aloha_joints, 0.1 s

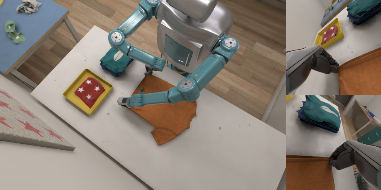R joints 93 11 -110 118 90 -97 -132, 311 -88 35, 18 11 -98, -44 -88 -18, 0, tips 15 43 123, 20 55 125, 4 55 124. L joints 99 1 -123 59 -58 26 160, 585 -61 33, 0 0 -100, -46 89 0, 0, tips 13 -39 125, 21 -48 125, 5 -49 125. Torso joints 268. Base. Camera 752 302 1196, -23 -26 -94, -65 76 -5
[1.728, 0.025, -2.146, 1.032, -1.013, 0.454, 2.794, 0.00, 0.013, -0.039, 0.125, 0.021, -0.048, 0.125, 0.005, -0.049, 0.125, 1.620, 0.188, -1.916, 2.056, 1.569, -1.692, -2.299, 0.00, 0.015, 0.043, 0.123, 0.020, 0.055, 0.125, 0.004, 0.055, 0.124, 0.268, 0.000, 0.000, 0.000]

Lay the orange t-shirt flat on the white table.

[1.721, 0.017, -2.145, 1.021, -1.013, 0.454, 2.793, 0.00, 0.017, -0.063, 0.116, 0.019, -0.034, 0.119, 0.005, -0.043, 0.122, 1.617, 0.191, -1.920, 2.056, 1.563, -1.690, -2.301, 0.00, 0.017, 0.057, 0.117, 0.021, 0.044, 0.121, 0.005, 0.051, 0.123, 0.268, 0.000, 0.000, 0.000]
